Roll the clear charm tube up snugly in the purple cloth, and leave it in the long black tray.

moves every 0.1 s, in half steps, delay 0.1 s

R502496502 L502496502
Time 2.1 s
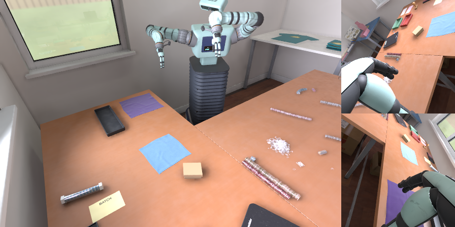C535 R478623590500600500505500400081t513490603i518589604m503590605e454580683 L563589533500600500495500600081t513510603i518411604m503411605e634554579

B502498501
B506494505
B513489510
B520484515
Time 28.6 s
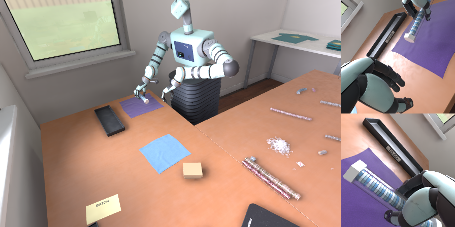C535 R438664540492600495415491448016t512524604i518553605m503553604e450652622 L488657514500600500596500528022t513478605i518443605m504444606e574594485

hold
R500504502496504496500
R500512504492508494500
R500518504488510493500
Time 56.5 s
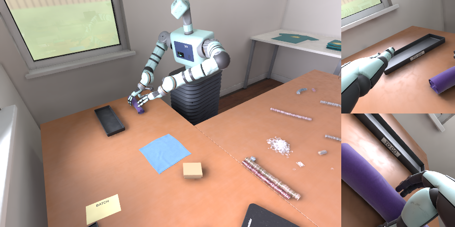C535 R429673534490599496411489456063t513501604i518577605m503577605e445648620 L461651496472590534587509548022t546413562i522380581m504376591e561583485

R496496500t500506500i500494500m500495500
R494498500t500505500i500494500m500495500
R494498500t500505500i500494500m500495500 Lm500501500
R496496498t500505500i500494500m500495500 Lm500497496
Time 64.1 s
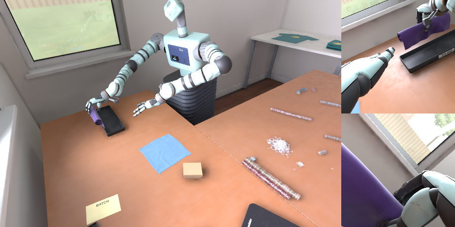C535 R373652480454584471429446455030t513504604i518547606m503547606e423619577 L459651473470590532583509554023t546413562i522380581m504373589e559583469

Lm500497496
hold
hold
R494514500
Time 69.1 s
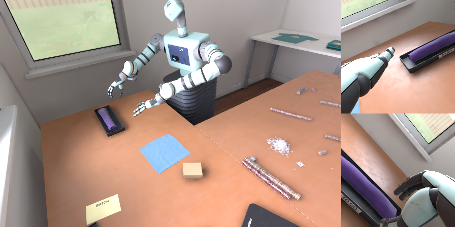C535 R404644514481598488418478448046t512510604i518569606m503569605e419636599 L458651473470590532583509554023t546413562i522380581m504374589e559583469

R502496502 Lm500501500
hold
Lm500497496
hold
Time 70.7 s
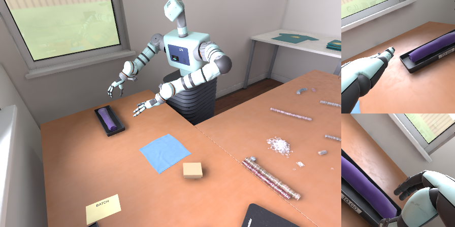C535 R405644513481598488418478448046t512510604i518569606m503569605e419636598 L458651473470590532583509554023t546413562i522380581m504375591e559583469

hold
hold
hold
hold
Lm500501500
Lm500497496
hold
hold
hold
hold
Lm500501500
hold
Lm500497496
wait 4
Lm500501500
done
